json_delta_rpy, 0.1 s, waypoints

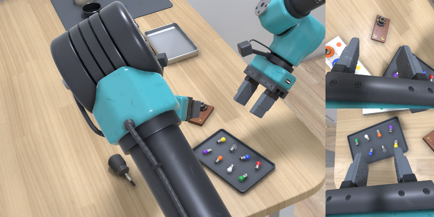R 607 -53 116, -16 73 -66, 99 15 -6, 47. L 695 77 94, 47 -59 -65, -72 -69 11, 66. Camera -116 383 873, 71 -23 -67, -39 -92 -9

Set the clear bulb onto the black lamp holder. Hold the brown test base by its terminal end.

{"right": {"position": {"x": 1.6, "y": 11.2, "z": -15.3}, "rotation": {"roll": 0.3, "pitch": -1.1, "yaw": 4.5}}, "left": {"position": {"x": 7.6, "y": -6.7, "z": -10.9}, "rotation": {"roll": -0.6, "pitch": -2.4, "yaw": -3.9}}}
